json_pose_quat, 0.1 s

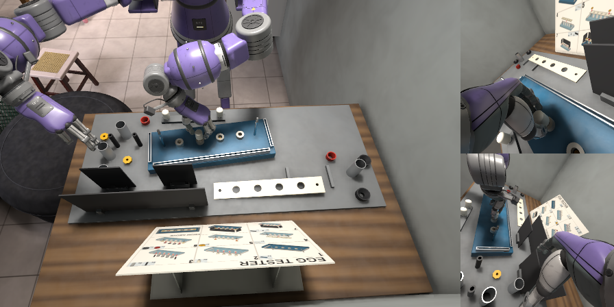R 592 -317 233, 0 0 -100, 53 85 0, 96, tips 15 -12 123, 23 106 124, 6 106 125, -10 40 66. L 511 -9 101, 0 0 -100, -29 -96 0, 29, tips 15 -25 125, 23 -69 125, 6 -69 125, -10 -40 66. Base. Camera 989 58 797, -49 4 -87, 6 100 1
{"right": {"position": [0.592, -0.317, 0.233], "rotation": [0.000, 0.277, 0.961, -0.001], "gripper": 0.096, "thumb": [0.015, -0.012, 0.123], "index": [0.023, 0.106, 0.124], "middle": [0.006, 0.106, 0.125], "ring": [-0.010, 0.040, 0.066]}, "left": {"position": [0.511, -0.009, 0.101], "rotation": [0.001, 0.989, -0.146, 0.002], "gripper": 0.029, "thumb": [0.015, -0.025, 0.125], "index": [0.023, -0.069, 0.125], "middle": [0.006, -0.069, 0.125], "ring": [-0.010, -0.040, 0.066]}, "base": [0.000, 0.000, 0.000]}

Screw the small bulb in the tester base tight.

{"left": {"position": [0.510, -0.010, 0.100], "rotation": [0.000, 1.000, -0.020, 0.001], "gripper": 0.019, "thumb": [0.015, -0.031, 0.125], "index": [0.023, -0.065, 0.125], "middle": [0.006, -0.064, 0.125], "ring": [-0.010, -0.040, 0.065]}}
